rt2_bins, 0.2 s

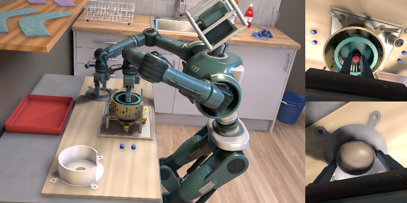R 542 -268 29, -1 0 -100, -20 -98 0, 110. L 392 30 151, -1 0 -100, 0 -100 0, 22. Base. Camera 389 1326 800, -7 -89 -45, -99 3 9

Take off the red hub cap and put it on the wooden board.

0 128 128 129 128 128 128 0 128 128 128 128 128 128 255 128 128 128
